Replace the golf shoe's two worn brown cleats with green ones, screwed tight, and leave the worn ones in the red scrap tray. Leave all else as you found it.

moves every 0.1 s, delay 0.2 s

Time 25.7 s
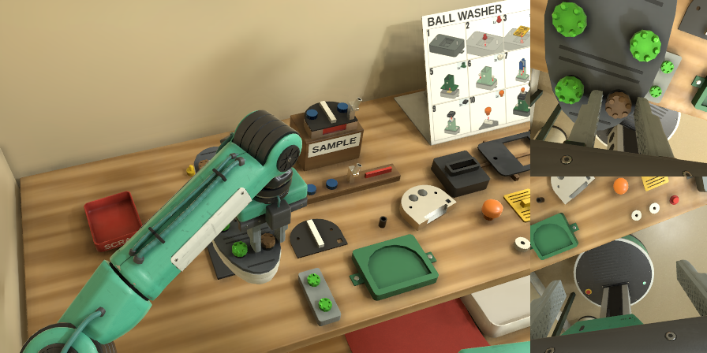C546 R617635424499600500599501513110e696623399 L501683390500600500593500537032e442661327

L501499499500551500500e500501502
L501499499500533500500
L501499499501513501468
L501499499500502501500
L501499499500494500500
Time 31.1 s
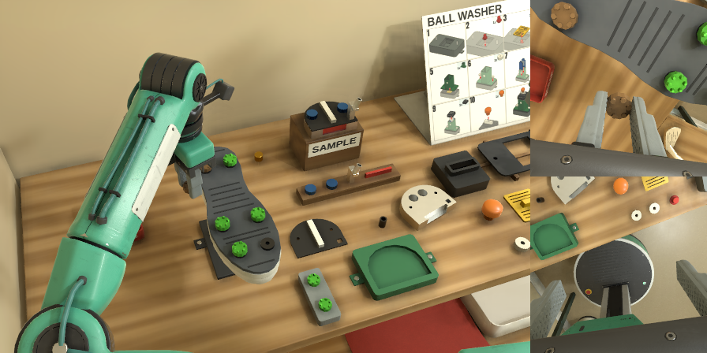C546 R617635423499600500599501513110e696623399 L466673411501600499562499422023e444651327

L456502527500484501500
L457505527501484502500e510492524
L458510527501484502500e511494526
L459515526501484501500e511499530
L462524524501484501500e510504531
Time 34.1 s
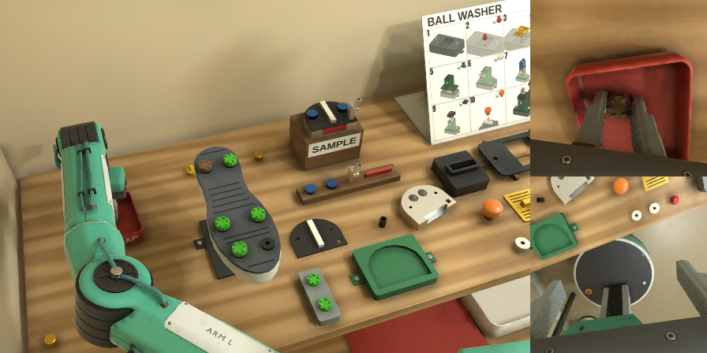C546 R617635424499600500599501513110e697623399 L416730440500600500600500510023e449667352

hold
L501498499500500500514
L502498499500500500508
L502497500500501501500
L501491499500502501500
L501483499500504500505
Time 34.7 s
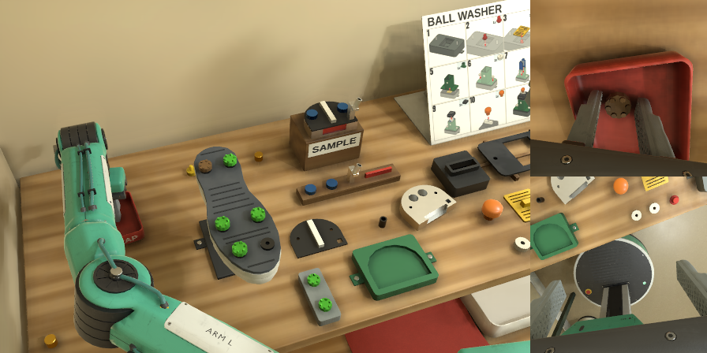C546 R617635424499600500599501513110e697623399 L417730440500600500600500510031e449667352

L501473499500507500500
L501464499500509500500e505486505
L501454499500510500500
L502447499500510500500
L503445498500509500500
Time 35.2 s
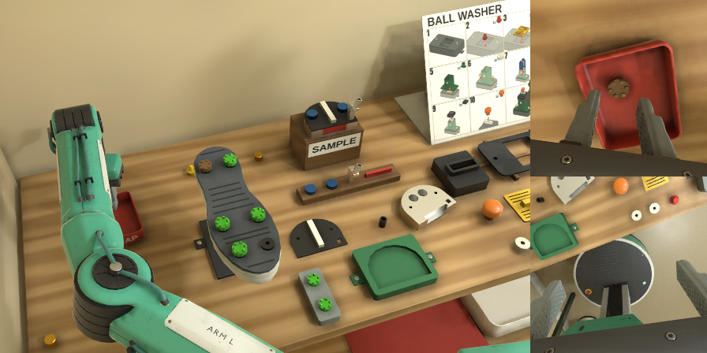C546 R617635424499600500599501513110e697623399 L416717440500600500600500498036e450663352

L504445498500509500500
L509446496500510501500e509478506
L516448493500510501500e507476499
L526452490500510500500
L534460486500510500500
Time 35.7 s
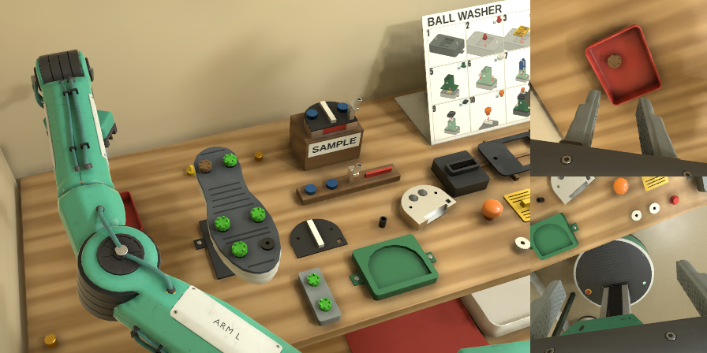C546 R617635424499600500599501513110e696623399 L419688439500600501598500480036e453652353

L541472483499509500500
L547482481499509500500
L551491481500510499500e492498479
L552496480500510499500
L553499479499509499500
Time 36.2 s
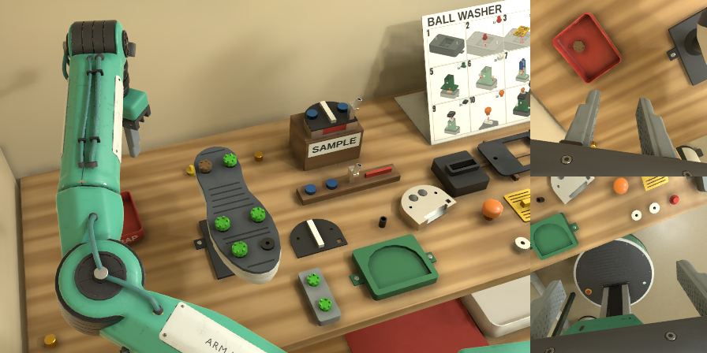C546 R617635423499600500599501513110e696623399 L440672431499600501592501462036e451645344

L553500479499509499500
L552500480500510499500
L553500480500510499500e499498494
L553500479499510499500e502490495
L553499479499511499500e504487496
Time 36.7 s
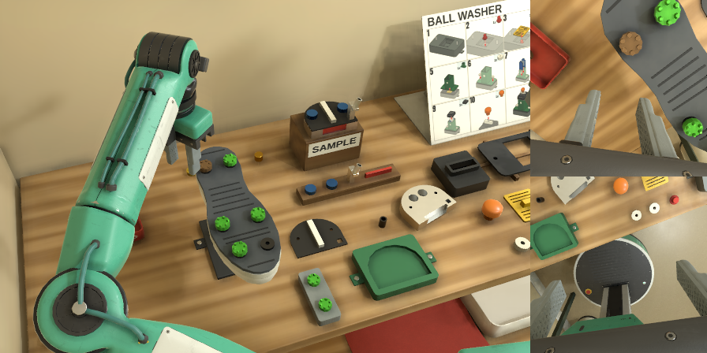C546 R617635424499600500599501513110e696623399 L467672421500600501584501445036e448647335

L553500480500513499500e504490500
L553501480500515500500e505491504
L553500480500516500500
L553500480499516499500
L552502480499516499500
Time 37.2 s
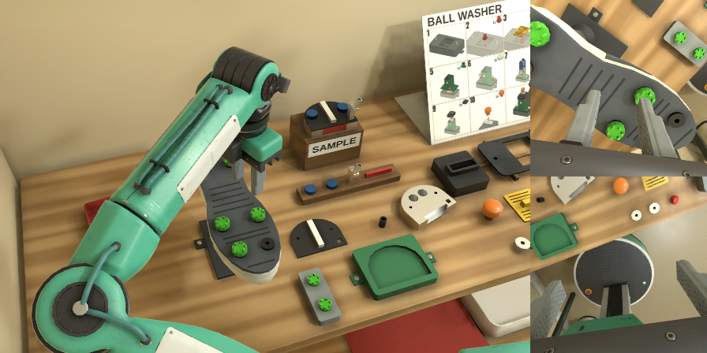C546 R617635423499600500599501513110e696623399 L495672411499600501568501427036e449641333

L551507481500515499500
L542522484500513499500e506496512
L530538488499511499500e502504511
L517549493499507499500e498512510
L507553497500504499500e495518508
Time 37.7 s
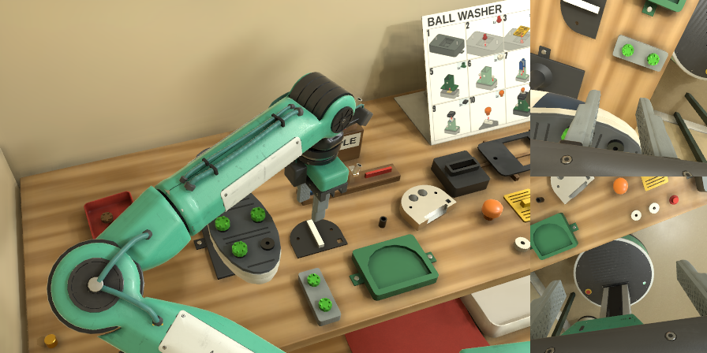C546 R617635423499600500599501513110e696622399 L520678402499600501546501411036e453637338

L502552498500503499500e494520506
L501548498500503499500e495519506
L501540499500504499500e497515507
L501533499500504500500
L501523499501503500500
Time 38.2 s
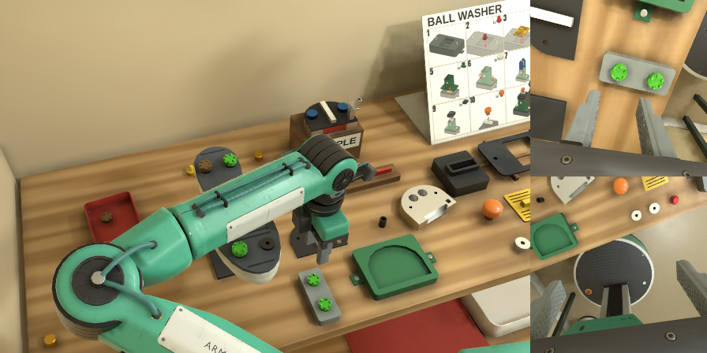C546 R617635424499600500599501513110e696623399 L523706401500600500538500408036e451645342

L501515499501503500500
L501507499500502500500
hold
hold
hold
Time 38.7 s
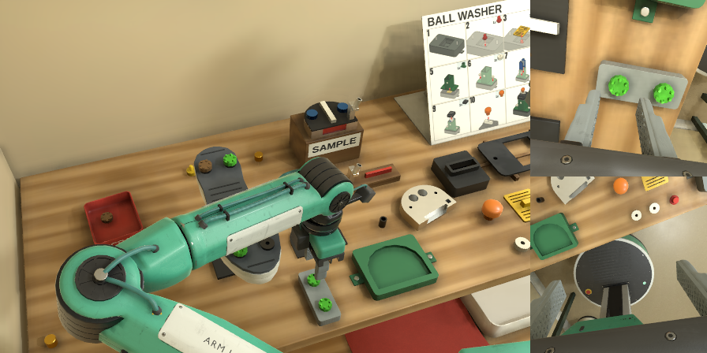C546 R617635423499600500599501513110e696622399 L523716401500600500533500406036e450650344

hold
hold
L500499500
hold
L500499499
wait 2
L501504499500503500500
L501510499500506500500
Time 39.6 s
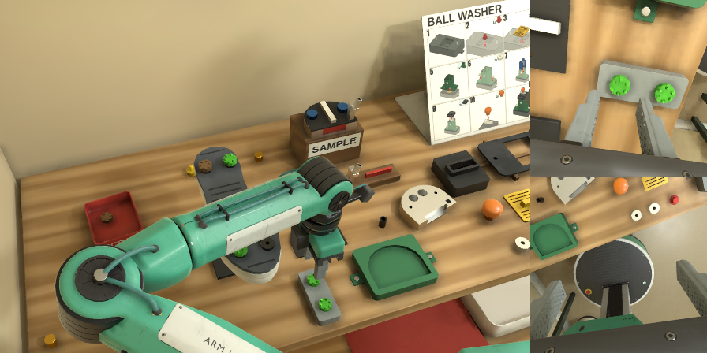C546 R617635424499600500599501513110e696622399 L523716401500600500533500406036e450650344

L501516499500509500500
L501519498500511500500
L500517499501511500500
L500514499501511500500
L501510499500510500500
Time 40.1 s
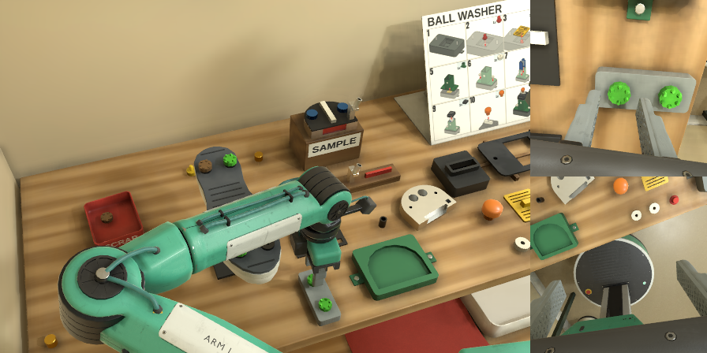C546 R617635424499600500599501513110e696622399 L523722401500600500521500402036e449653346

L501505499500507500500
L501501499
L501500499500501500500
hold
hold
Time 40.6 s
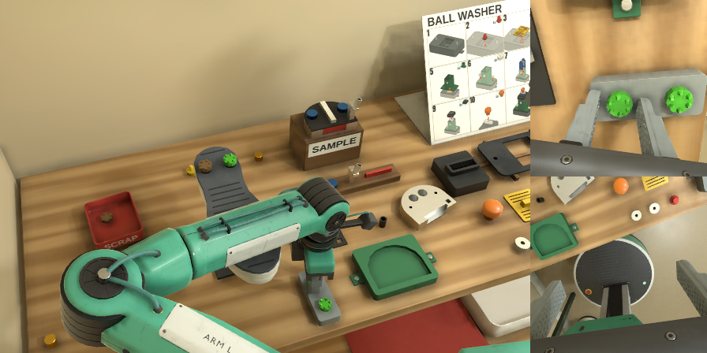C546 R617635424499600500599501513110e696622399 L523727401500600500507500400036e449655346

L500499499500500500464
Le502496501
hold
hold
L501499499
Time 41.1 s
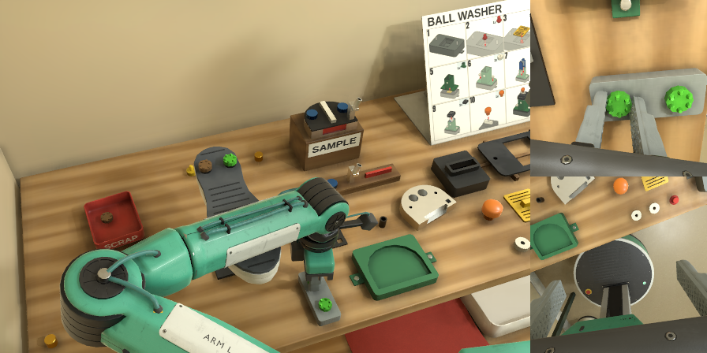C546 R617635424499600500599501513110e696622399 L523727401500600500506500400023e449655346

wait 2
L501494499500498500500
L501488499500496500500
L500480499500495500500
L500472499500493500500
L501463500500492501500
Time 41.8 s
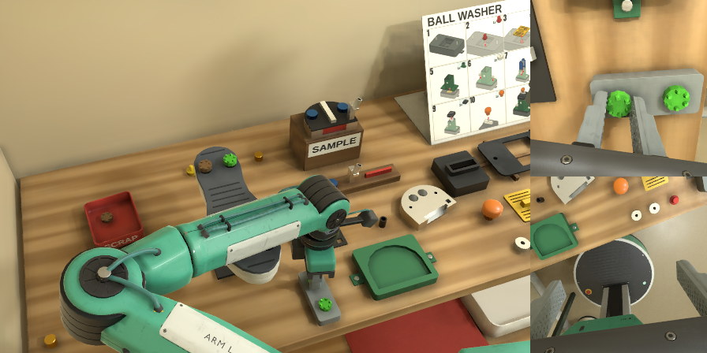C546 R617635424499600500599501513110e696622399 L523725401500600500509500400023e449654346

L501455500500492501500
L501450499500493500500e505480494
L501447499500493500500e505479493
L499446499500492500500e506480494
L497447497500492500500
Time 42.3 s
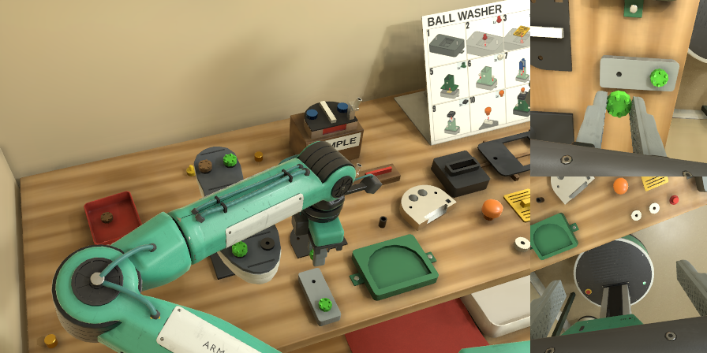C546 R617635424499600500599501513110e696622399 L523704401500600500523500403023e450646342

L490449494500492500500
L481454490500493501500
L471464485499493501500
L466476483499492500500
L468487484500492500500e489511475
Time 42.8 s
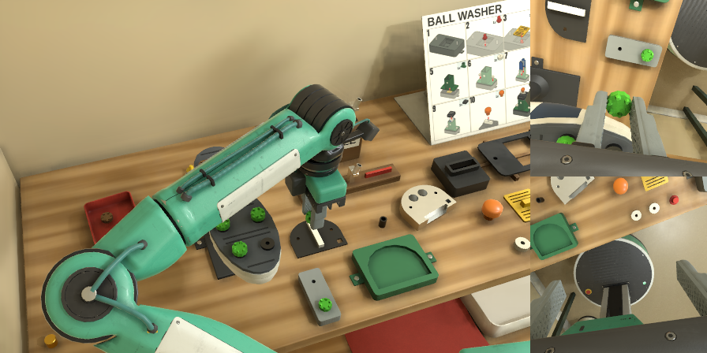C546 R617635424499600500599501513110e696623399 L518677398500600501537500407023e451639336

L473494486500492501500
L481497490500494501500
L489499494500496501500
L495499497
L499499498500499500500
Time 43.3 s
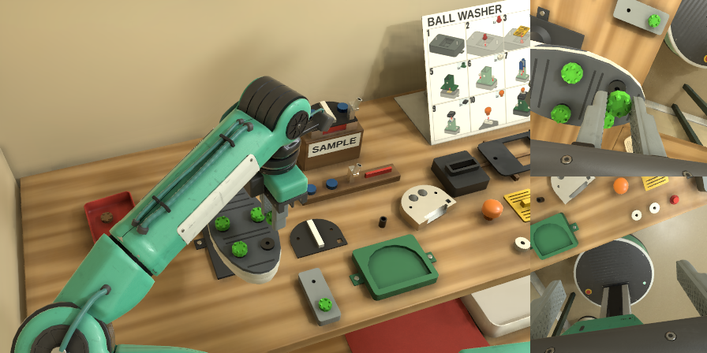C546 R617635423499600500599501513110e696623399 L502670391501600500549500413023e446645324

L501499499
hold
hold
hold
L501503499
L501508498
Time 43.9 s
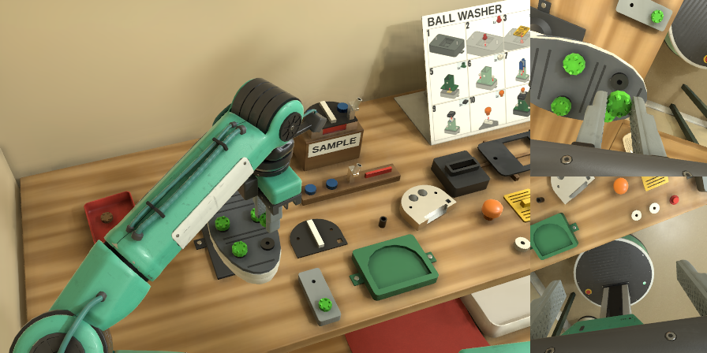C546 R617635424499600500599501513110e696623399 L501670390500600500551500414023e445646323

L501514498500499500500
L501517498
L501516499500499500500
L501514499
L501510499500499500500
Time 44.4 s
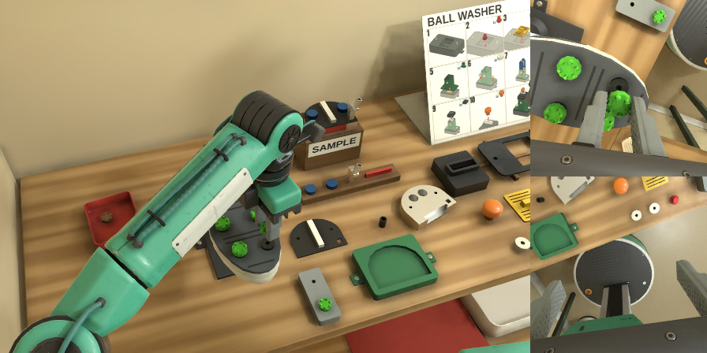C546 R617635423499600500599501513110e696623399 L501675390500600500552500414023e444649322

L501507499
L501504499
L501503499
L501503499
L501503499
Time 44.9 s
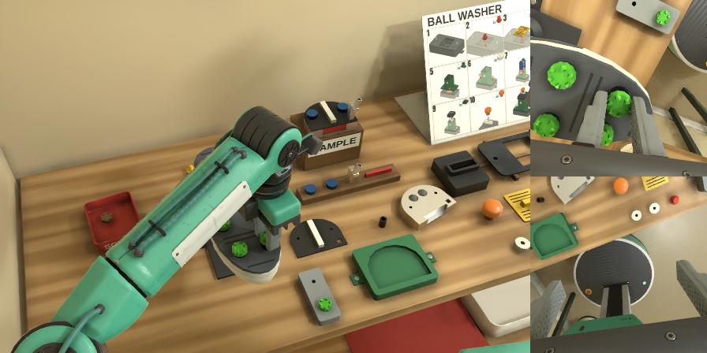C546 R617635423499600500599501513110e696623399 L501681390500600500553500415023e443651321

hold
hold
L501500499500522501500e500499501
L501500499500545500500
L501500499500555500500
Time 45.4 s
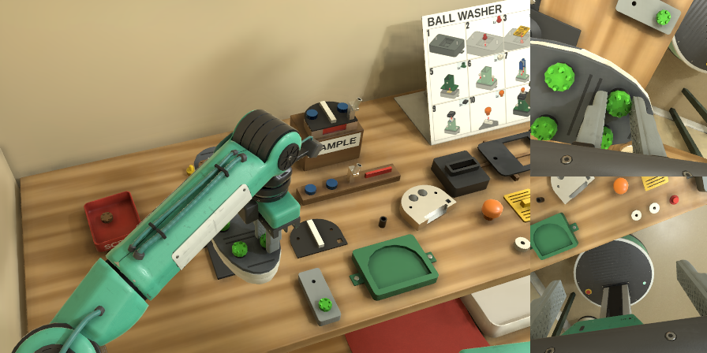C546 R617635423499600500599501513110e696623399 L501682390500600500553500415023e443652321

L501500499501556500500e500502502
L501501499501555500500
L501501499501555500500
L501501499501555500500
L501501499500555500500e499503502
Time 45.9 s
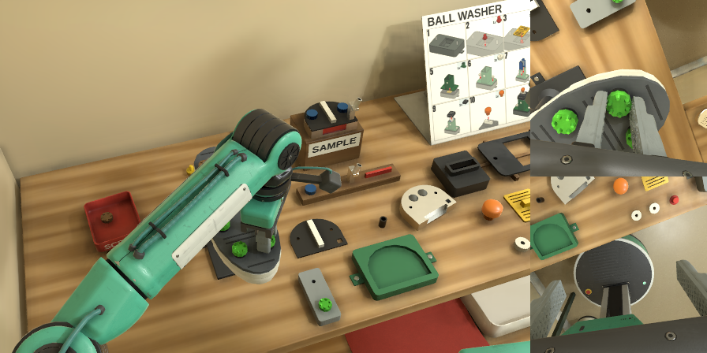C546 R617635424499600500599501513110e696623399 L501682390500600500462500407023e443653322

L501501498500555500500
L501501498501555500500
L501501498500555500500e500503502
L501501498500555500500
L500501498500556500500
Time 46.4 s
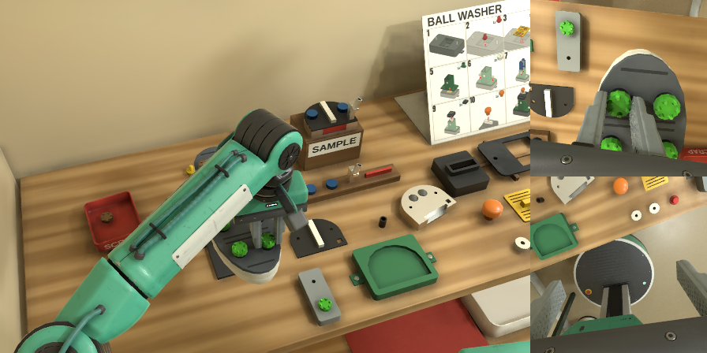C546 R617635424499600500599501513110e696622399 L501682390500600500401500485023e442656324

L500501498500556500500e499503501
L500501498500555500500
L500501498500555500500
L500501498500555500500
L500501499500555500500e500503502
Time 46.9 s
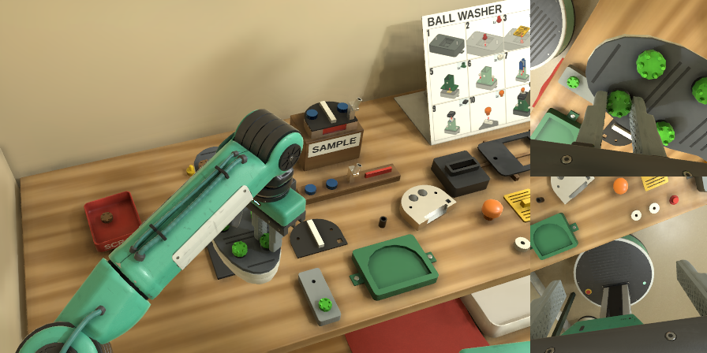C546 R617635423499600500599501513110e696622399 L501682390500600500437500578023e442657324

L500501499500555500500
L499501499500555500500
L499500499500555500500e500502502
L499499499500555500500
L500498499500555500500
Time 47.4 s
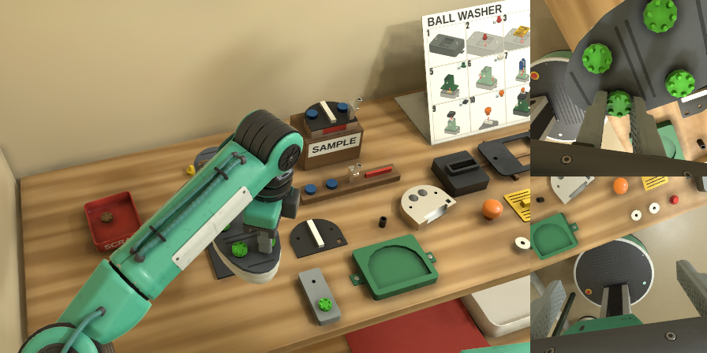C546 R617635423499600500599501513110e696623399 L501682390500600500534500594023e442659326

L500498499500555500500e500502503
L500497500500555500500
L500496500501555500500
L500495500501555500500e500501502
L500495500501551500500e501499502
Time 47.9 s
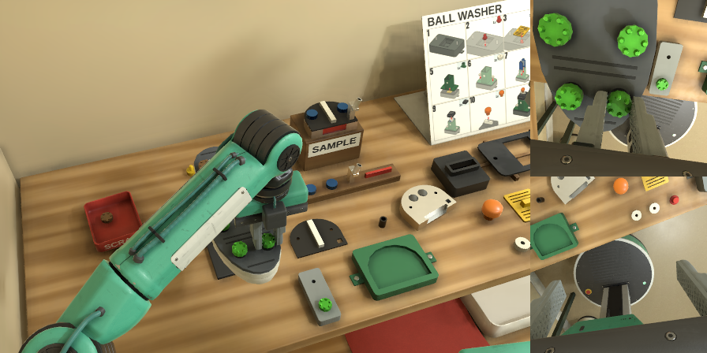C546 R617635423499600500599501513110e696622399 L501682390500600499598500519023e442660327

L500494500501532500500
hold
L501494500501502500500
hold
hold
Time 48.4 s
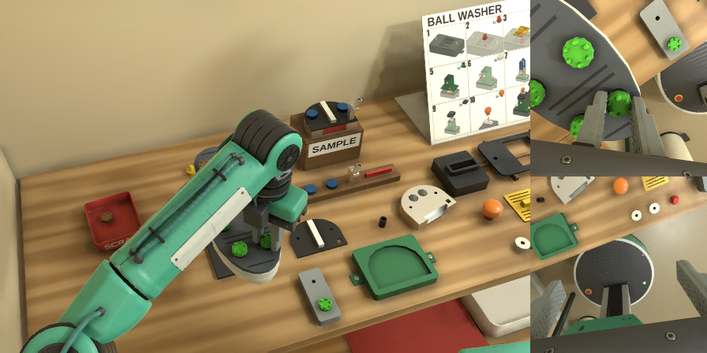C546 R617635424499600500599501513110e696623399 L501683390500600499587500451023e442661327

L501499499500500500500
hold
hold
hold
L501497499500498500514
L501495500501494500509
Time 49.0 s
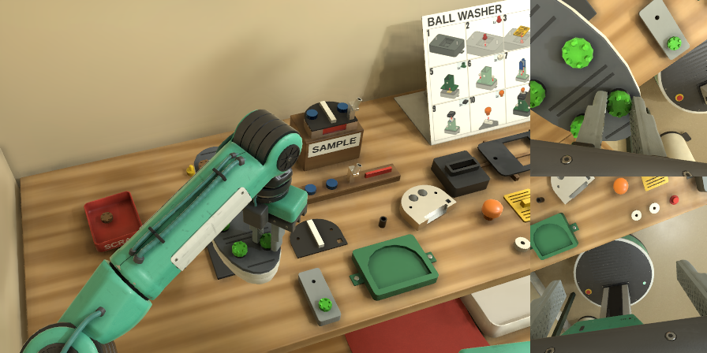C546 R617635423499600500599501513110e696623399 L501683390500600500587500450023e442661327

L501495500501477500500
L501498499500458500500
L501500499499450500500e501495499
L501500499500449500500
L501499499500448500500
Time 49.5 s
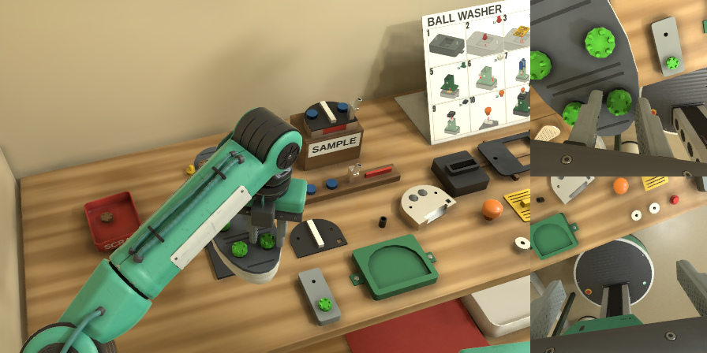C546 R617635423499600500599501513110e696623399 L501682390500600500600500492032e442661327

L501499499500448500500
L501499499500449500500e501495499
L501500499500449500500
L501499499500448500500
L501500499500448500500
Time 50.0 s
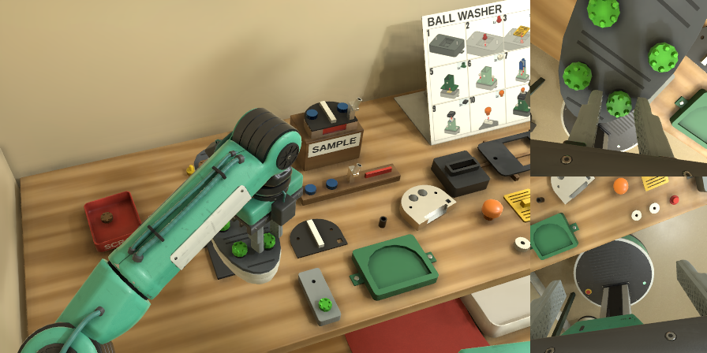C546 R617635424499600500599501513110e696623399 L501682390500600500563500578032e442659326

L501500499499448500500e501495499
L501499499499449500500
L502498499500449501500
L502499499500448501500
L501500499500448500500e501496499
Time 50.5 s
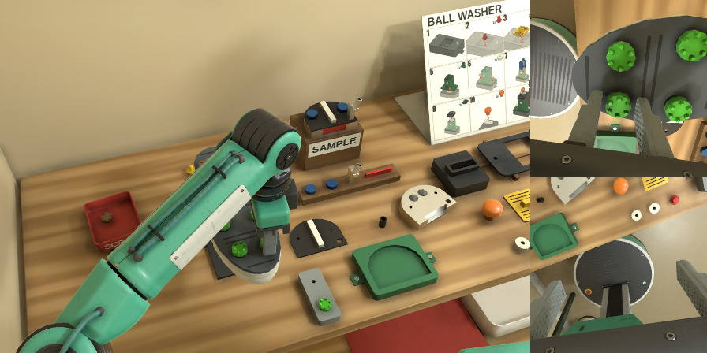C546 R617635423499600500599501513110e696623399 L501682390500600500471500596032e442658325

L501500499500449500500
L501499499500449500500
L501500499500448500500e501496499
L501500499500448500500
L501499499500449500500
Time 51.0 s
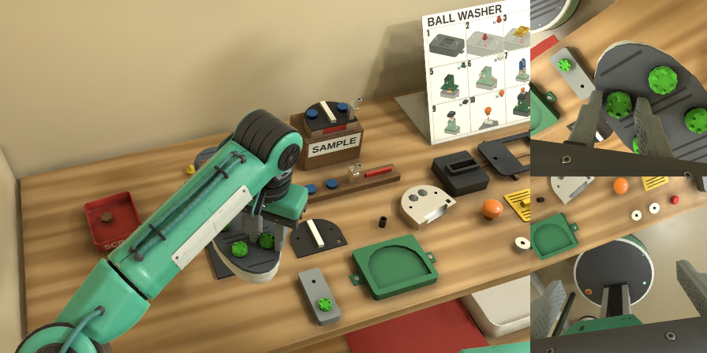C546 R617635423499600500599501513110e696623399 L501682390500600500405500530032e442656324

L501499499500449500500
L501499500500448500500e501494498
L501500499500448500500
L501499499500452500500
L501499499500469500500
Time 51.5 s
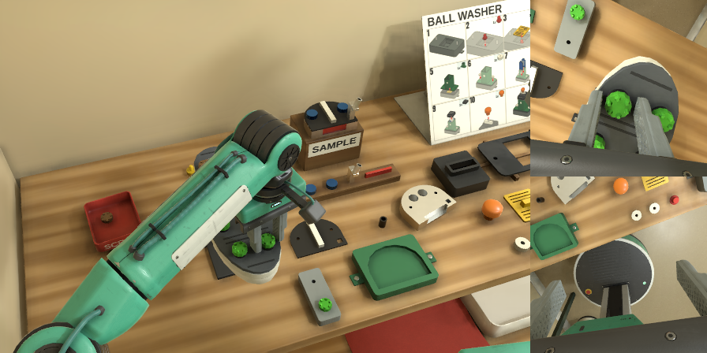C546 R617635424499600500599501513110e696623399 L501683390500600500422500437032e442655323

L501499499500488500468
hold
L501499499500505500500
L501499499500523500500
L501499499500542500500e500501502
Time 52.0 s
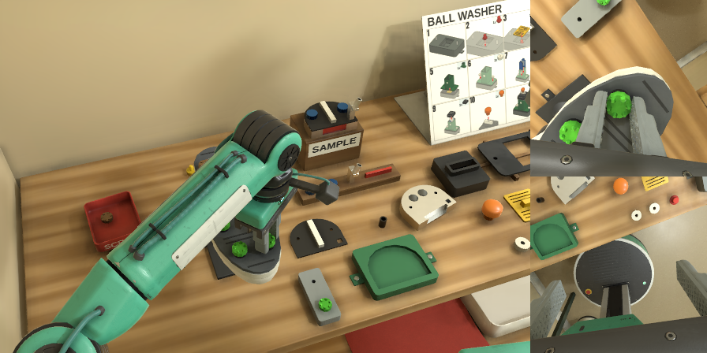C546 R617635424499600500599501513110e696623399 L501683390500600500450500413023e442654322

L501499499501551500500
L501499499501552500500
L501499498500552500500e500502503
L501499498500552500500
L501499498500552500500
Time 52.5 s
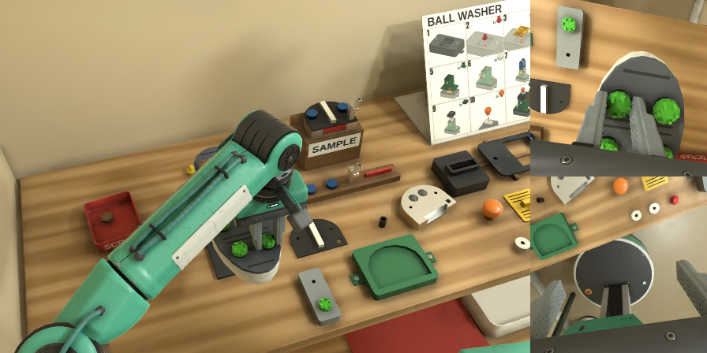C546 R617635424499600500599501513110e696623399 L501683390500600500403500477023e442655323

L500499498500552500500e500502502
L500499499500552500500
L500499499500551500500
L500500499500551500500e500501502
L500500499500552500500
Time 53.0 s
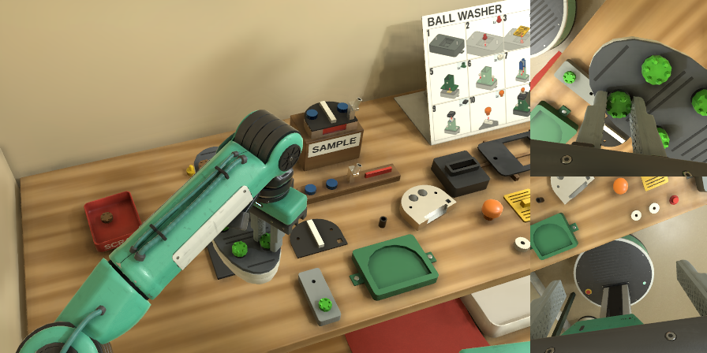C546 R617635423499600500599501513110e696623399 L501683390500600500427500568023e442657324

L500500499500552500500
L500500499500552500500
L500500499500552500500e499503501
L500500499500552500500
L500500499500552500500
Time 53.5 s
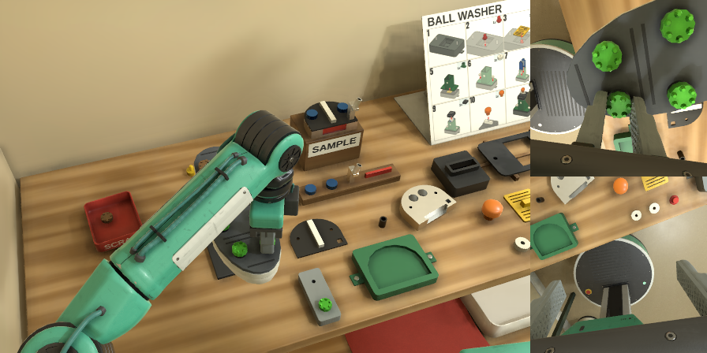C546 R617635423499600500599501513110e696623399 L501683390500600500515500599023e442659325

L500500499500552500500e499502500
L500500499500552500500
L500500499500552500500
L500500499500552500500
L500500500500551500500e500502502
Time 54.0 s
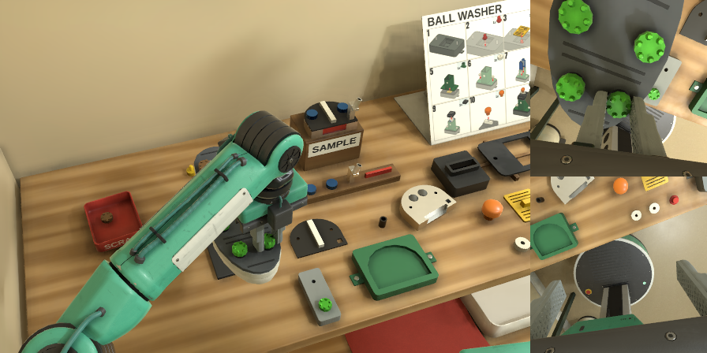C546 R617635423499600500599501513110e696623399 L501683390500600500591500542023e442660326

L500500500500551500500
L500500500500548500500
L501500500500531500500
hold
hold
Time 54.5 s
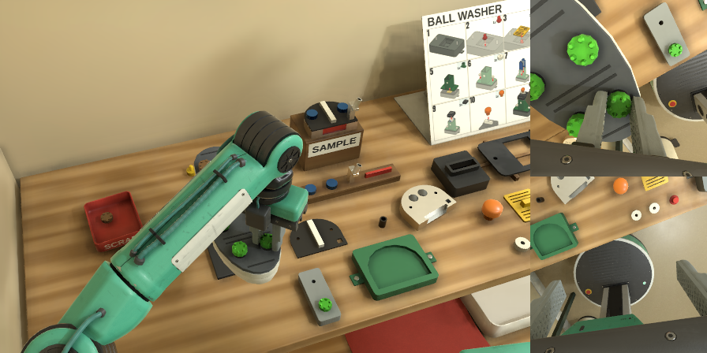C546 R617635423499600500599501513110e696623399 L501683390500600500589500454023e442662327

hold
L501500499500499500515
L501500499500494500509
L501499500500476500500e500496499
L501498499500458500500
L501498499500450500500
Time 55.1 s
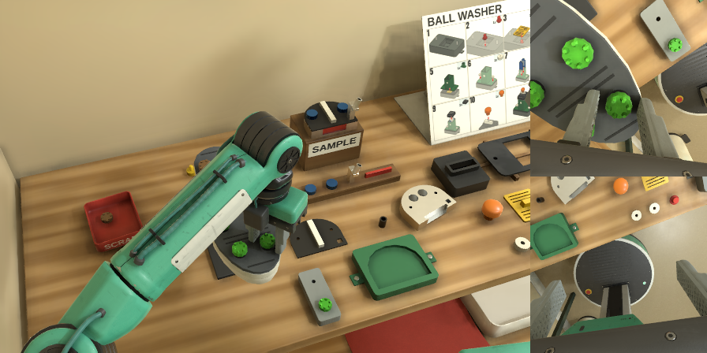C546 R617635424499600500599501513110e696623399 L501683390500600500589500453034e442662327

L501500499500448500500
L501499499500448500500e501496499
L501499499500449500500
L501499499500449500500
L501499499500448500500e501495499
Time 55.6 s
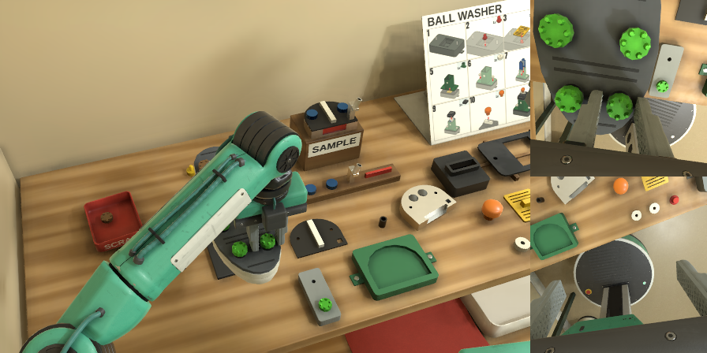C546 R617635424499600500599501513110e696623399 L501683390500600500592500540032e442661326

L501499499500448500500
L502499499500449500500
L502499499500449500500
L501499499500448500500e501495499
L501499499499448500500
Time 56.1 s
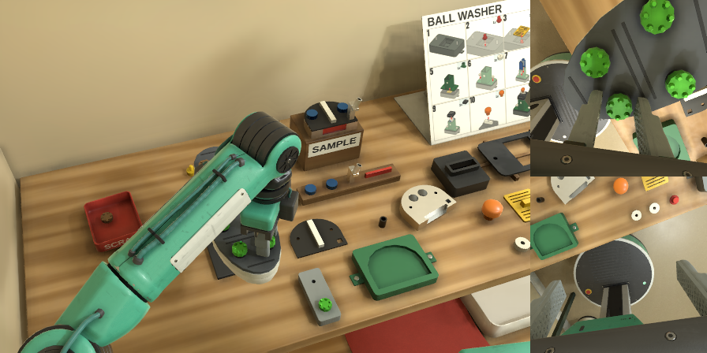C546 R617635423499600500599501513110e696623399 L501683390500600500519500598032e442659325

L501499499499449500500
L501499499500449500500
L501499499500448500500e501495498
L501499499500448500500
L501499499500449500500
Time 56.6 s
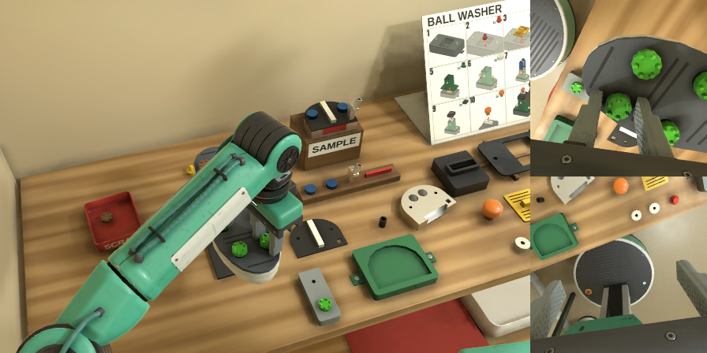C546 R617635424499600500599501513110e696622399 L501683390500600500430500571032e442658324

L501499499500449500500
L501499499500448500500e501495499
L501499499500448500500
L501499499500448500500
L501499499500449500500e502495500
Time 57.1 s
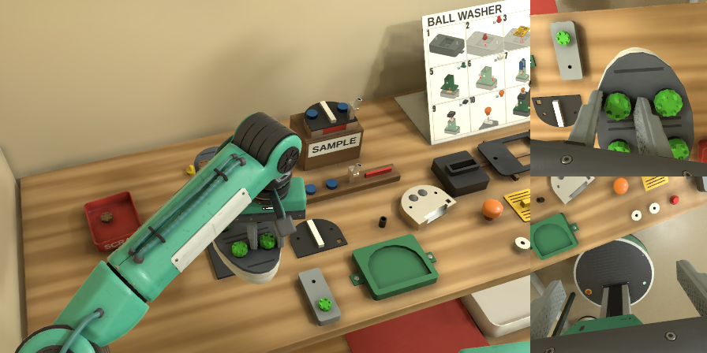C546 R617635424499600500599501513110e696622399 L501684390500600500402500482032e442656323

L501499500500452500500
L501499499500469500500
L501499499500488500468
hold
L501499499500505500500
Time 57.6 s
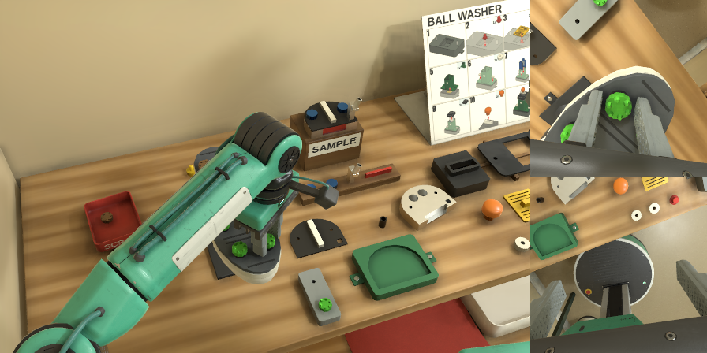C546 R617635424499600500599501513110e696623399 L501683390500600500448500414032e442654322

L501499499500523500500
L501499499500542500500
L501499499500551500500e500501502
L501499499500552500500
L501499499500552500500
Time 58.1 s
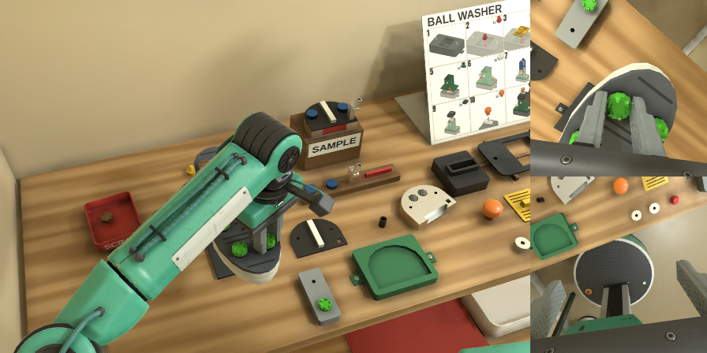C546 R617635423499600500599501513110e696623399 L501684390500600500425500434023e442655323

L500499499500552500500e500502502
L500499499500552500500
L500499499500552500500
L500499499500551500500
L500499499500551500500e500501502
